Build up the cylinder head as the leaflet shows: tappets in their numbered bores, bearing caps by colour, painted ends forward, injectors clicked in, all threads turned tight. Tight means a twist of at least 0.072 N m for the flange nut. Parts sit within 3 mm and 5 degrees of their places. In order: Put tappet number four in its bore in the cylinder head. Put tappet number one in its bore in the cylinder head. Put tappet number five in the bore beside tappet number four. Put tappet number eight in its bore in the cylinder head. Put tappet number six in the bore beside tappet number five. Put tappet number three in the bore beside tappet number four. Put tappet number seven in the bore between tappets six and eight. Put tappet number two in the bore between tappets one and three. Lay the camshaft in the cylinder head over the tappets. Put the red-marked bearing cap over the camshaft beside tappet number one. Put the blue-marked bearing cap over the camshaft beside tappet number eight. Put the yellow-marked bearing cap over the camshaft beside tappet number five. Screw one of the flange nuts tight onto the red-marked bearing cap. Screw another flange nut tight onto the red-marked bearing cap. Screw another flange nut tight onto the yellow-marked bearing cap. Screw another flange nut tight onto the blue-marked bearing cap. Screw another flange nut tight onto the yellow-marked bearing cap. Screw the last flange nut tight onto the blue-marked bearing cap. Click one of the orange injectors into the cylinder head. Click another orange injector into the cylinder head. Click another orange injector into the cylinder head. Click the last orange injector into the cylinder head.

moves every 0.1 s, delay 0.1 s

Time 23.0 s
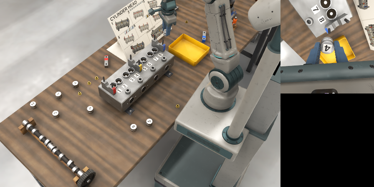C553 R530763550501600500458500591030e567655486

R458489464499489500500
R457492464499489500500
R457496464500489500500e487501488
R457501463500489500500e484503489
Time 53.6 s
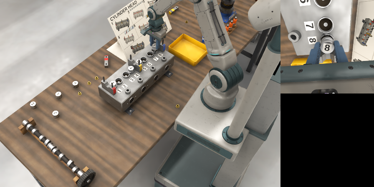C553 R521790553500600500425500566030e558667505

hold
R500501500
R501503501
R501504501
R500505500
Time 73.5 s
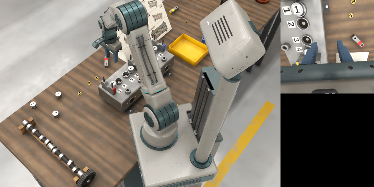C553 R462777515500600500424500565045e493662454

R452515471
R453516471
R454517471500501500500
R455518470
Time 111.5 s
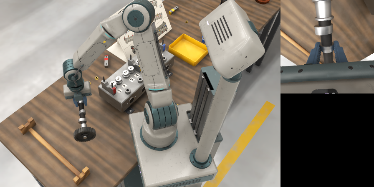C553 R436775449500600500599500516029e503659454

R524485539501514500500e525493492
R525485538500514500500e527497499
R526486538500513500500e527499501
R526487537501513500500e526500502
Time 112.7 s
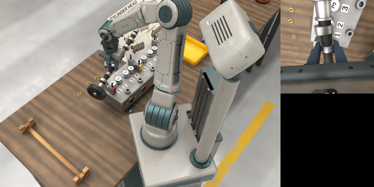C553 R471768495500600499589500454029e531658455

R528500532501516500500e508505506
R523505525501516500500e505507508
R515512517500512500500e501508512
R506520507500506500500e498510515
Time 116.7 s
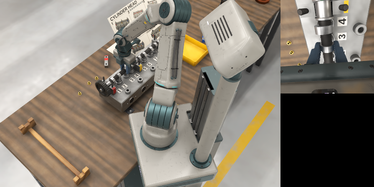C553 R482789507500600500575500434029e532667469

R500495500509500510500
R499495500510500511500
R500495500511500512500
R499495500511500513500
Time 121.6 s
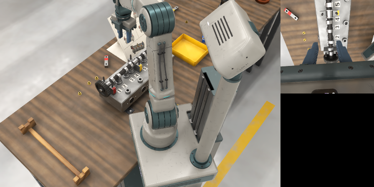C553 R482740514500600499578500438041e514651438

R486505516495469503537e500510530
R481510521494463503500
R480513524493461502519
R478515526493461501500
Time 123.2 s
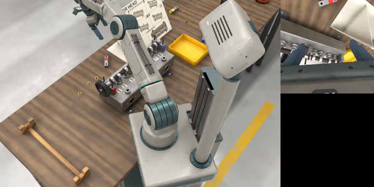C553 R452768557539592499502501600102e483703489

R498549504
R500557501e501521509
R500557500
R500557499
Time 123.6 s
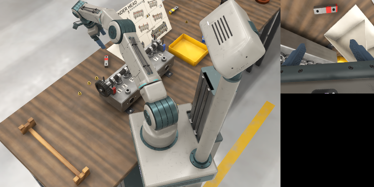C553 R451788558541591502495500600102e482709491

R500555499
R500549500
R500539501
R499527500
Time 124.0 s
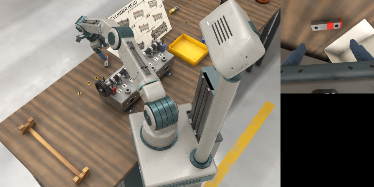C553 R451811558541591502495500600102e479724494

R500516499
R500507500
hold
hold
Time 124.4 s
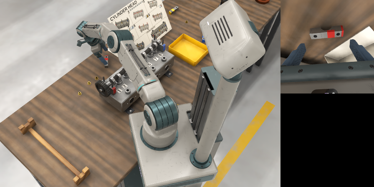C553 R451816558541591502495500600102e479726494

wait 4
R501499500
hold
hold
hold
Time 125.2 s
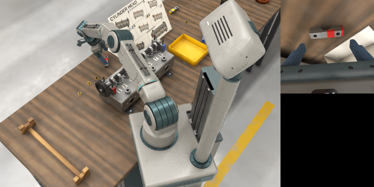C553 R451815558541591502495500600102e479726494

R499506499
R499513499500499500500
R499520500
R499521500
R500517499
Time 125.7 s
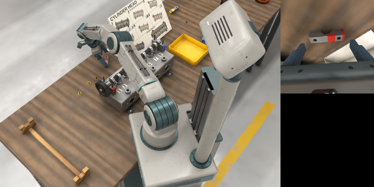C553 R451820558541591503494500600102e478729495

R500510500
R500505500
hold
hold
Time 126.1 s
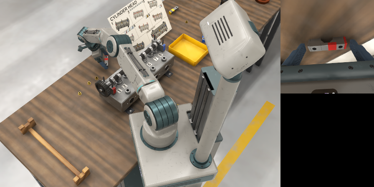C553 R451825558541591503494500600102e477734495

R501499500500500500471
hold
R500500500
hold
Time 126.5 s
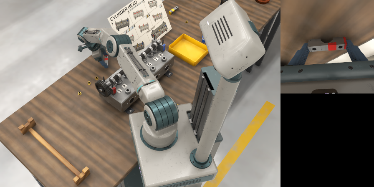C553 R451825558541591503494500600083e477733495

hold
hold
R500493500
R500484500e504490502
R500468500
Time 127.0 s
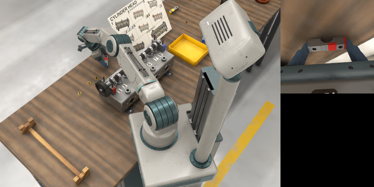C553 R451822558541591503494500600083e478731495

R501456500
R500448500
R500446499
R500445499
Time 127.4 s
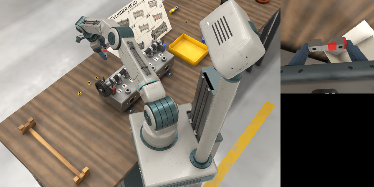C553 R451802558540591503494500600083e480718493

R500444500
R500445500e506477494
R501448498500502500500
R503462489500514500500
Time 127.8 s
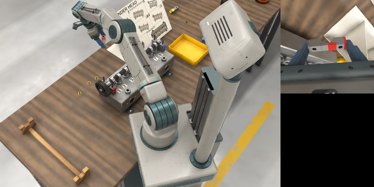C553 R451779557540592502495500600083e483707490

R504477477500527500500
R506489466499535499500
R508493458499537499500
R508495453500538500500
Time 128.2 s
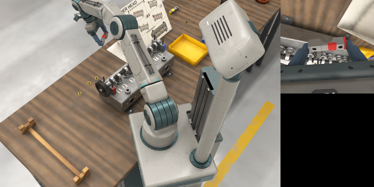C553 R453773545537591484539500592083e486699488

R508495450500539500500
R508495450500539500500e525464486
R508496450500539500500
R507497449500539500500
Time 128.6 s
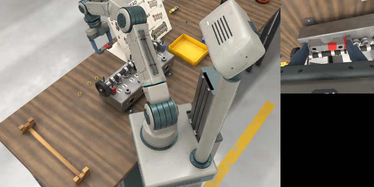C553 R456771524523592467582499557083e495683481

R506498449499539500500
R506498451499539501500
R507499452500538501500
R507499453500538500500
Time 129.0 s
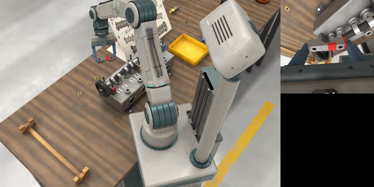C553 R458770503501591460600500504083e504669469

R506500454500539500500e519471464
R505501459500538500500e518475464
R505502465500536500500
R503503475499530500500
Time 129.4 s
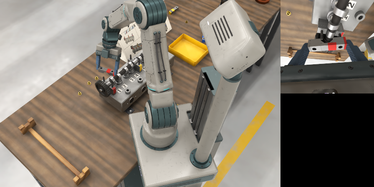C553 R460771486480591465587500451083e510658454

R501506485499522500500
R500509494500512500500
R500510499
R500506500
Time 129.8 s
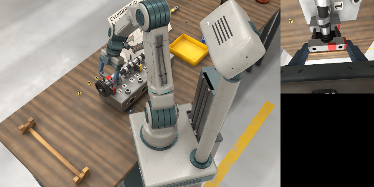C553 R461774482473591470575500434083e511656450

hold
hold
hold
R499500502
R498500503500499500500
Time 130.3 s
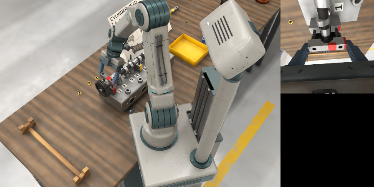C553 R461774482473591470575500434083e511656451

R499501502
hold
R500503500
R500504500
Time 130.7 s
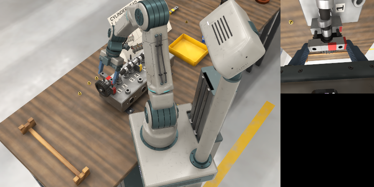C553 R460775483473591469576500435083e511657452

R500506500
R500505500
R500505499
R500506500
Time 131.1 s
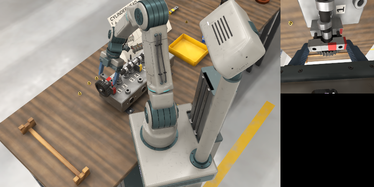C553 R460777483473591469576500435083e510658454

R500506500
R500506500
R500505500
R500505500
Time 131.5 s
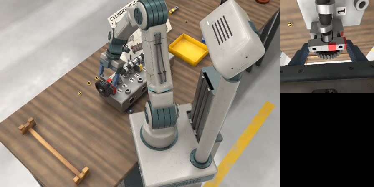C553 R460780483473591469576500435083e510659456

R500505500
R500506500
R500506500
R500506500
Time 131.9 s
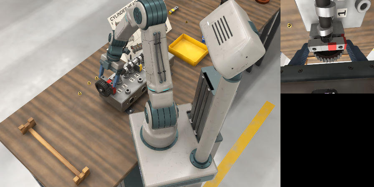C553 R460782483473591469576500435083e509660457

R500505500
R500505500
R500504500
hold
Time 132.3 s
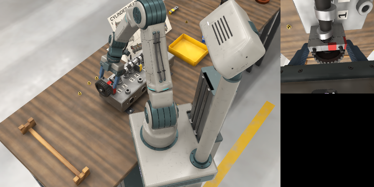C553 R460784483473591469576501435083e509661459

hold
R499500500500500500500
hold
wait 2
R500500500500500500513
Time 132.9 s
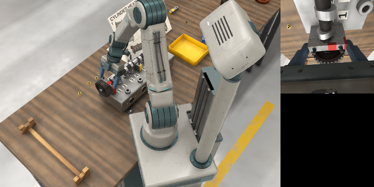C553 R460784483473591469576501435083e509661459

hold
hold
hold
R500498500
R500494500
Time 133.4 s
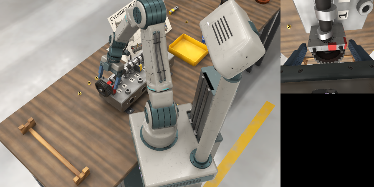C553 R460784483473591469576501435096e509660458

R501487501501501499500
R503478503503502497500
R507475507507505492506
R515480517514509485500
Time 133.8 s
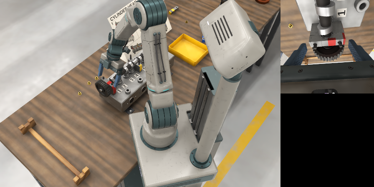C553 R461779484474592471575500434096e509658454

R519488522518512482500
R517496520516511484500
R512502514511508488500
R507504508506504492500
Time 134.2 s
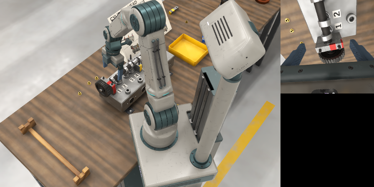C553 R468773491495600496563500422102e505653441

R502503503503502496500
hold
R500501500
hold
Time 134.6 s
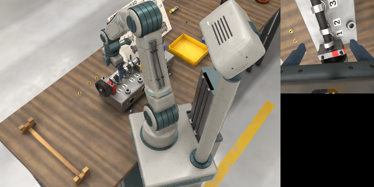C553 R469774493500600500561500421102e504653441

hold
B498500502
B491500509
B479500522
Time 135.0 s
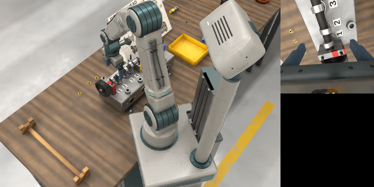C553 R469774493500600500561500421102e505653441

B466499537
R502499500 B455498549
B446497557
B439497562
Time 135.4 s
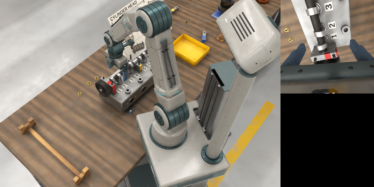C553 R475774489500600500570500428102e519653442

B435496566
R500500500 B434496569
B435496568
B438496563
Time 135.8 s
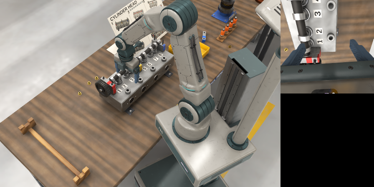C553 R486774484500600500581500441102e534653445

B444497557
R500500500 B453497548
B464498536
R499500500 B475499524
